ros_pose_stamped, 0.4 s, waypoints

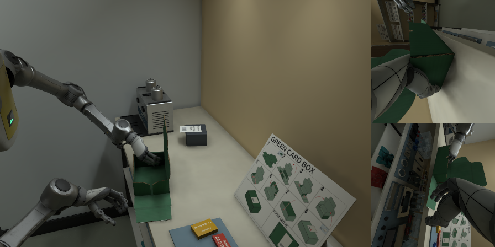R 416 -227 873, 58 -41 -71, 58 82 0, 52, tips 13 17 134, 25 85 136, 7 85 135, -11 86 132. L 647 112 845, 78 -9 -62, 12 99 0, 4, tips 16 -36 134, 24 -56 135, 6 -57 135, -11 -58 132. Base. Camera 376 -1119 1651, 29 85 -43, 95 -32 -1
right_pose: {position: {x: 0.4157, y: -0.2266, z: 0.8730}, orientation: {x: 0.280, y: 0.881, z: -0.115, w: 0.364}}
right_gripper: {position: 0.0520}
right_thumb: {thumb_x: 0.0130, thumb_y: 0.0166, thumb_z: 0.1343}
right_index: {index_x: 0.0252, index_y: 0.0848, index_z: 0.1355}
right_middle: {middle_x: 0.0066, middle_y: 0.0848, middle_z: 0.1352}
right_ring: {ring_x: -0.0113, ring_y: 0.0861, ring_z: 0.1317}
left_pose: {position: {x: 0.6472, y: 0.1121, z: 0.8454}, orientation: {x: 0.055, y: 0.899, z: -0.024, w: 0.433}}
left_gripper: {position: 0.0042}
left_thumb: {thumb_x: 0.0162, thumb_y: -0.0363, thumb_z: 0.1341}
left_index: {index_x: 0.0244, index_y: -0.0562, index_z: 0.1354}
left_middle: {middle_x: 0.0063, middle_y: -0.0573, middle_z: 0.1346}
left_ring: {ring_x: -0.0111, ring_y: -0.0577, ring_z: 0.1317}
base: {forward: 0.0000, left: 0.0000, turn_left: 0.000}

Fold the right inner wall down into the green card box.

right_pose: {position: {x: 0.4246, y: -0.2275, z: 0.8483}, orientation: {x: 0.242, y: 0.859, z: -0.111, w: 0.437}}
right_gripper: {position: 0.0531}
right_thumb: {thumb_x: 0.0129, thumb_y: 0.0171, thumb_z: 0.1338}
right_index: {index_x: 0.0247, index_y: 0.0844, index_z: 0.1356}
right_middle: {middle_x: 0.0066, middle_y: 0.0853, middle_z: 0.1358}
right_ring: {ring_x: -0.0116, ring_y: 0.0865, ring_z: 0.1310}
left_pose: {position: {x: 0.6469, y: 0.1098, z: 0.8347}, orientation: {x: 0.054, y: 0.889, z: -0.029, w: 0.454}}
left_gripper: {position: 0.0000}
left_thumb: {thumb_x: 0.0182, thumb_y: -0.0594, thumb_z: 0.1260}
left_index: {index_x: 0.0220, index_y: -0.0448, index_z: 0.1295}
left_middle: {middle_x: 0.0056, middle_y: -0.0519, middle_z: 0.1326}
left_ring: {ring_x: -0.0110, ring_y: -0.0536, ring_z: 0.1303}
base: {forward: 0.0002, left: -0.0001, turn_left: 0.001}
